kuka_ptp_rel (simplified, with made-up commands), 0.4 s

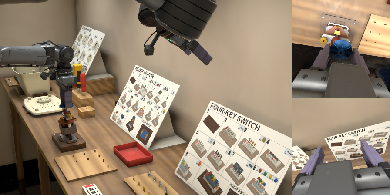R joints 28 62 -46 132 -56 -71 136, 471 -281 476, 74 -16 -65, -28 -95 -9, 94. L joints -9 -2 18 95 -17 -86 -15, 361 332 191, 0 0 -100, -25 -97 0, 55. Torso joints 754. Base. Camera -417 -1061 720, 63 72 -31, 75 -66 0

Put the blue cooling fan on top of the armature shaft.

L: PTP_REL {A1 1.52, A2 0.84, A3 1.42, A4 -3.24, A5 -0.32, A6 1.59, A7 -1.06}
L: GRIP(43.5)
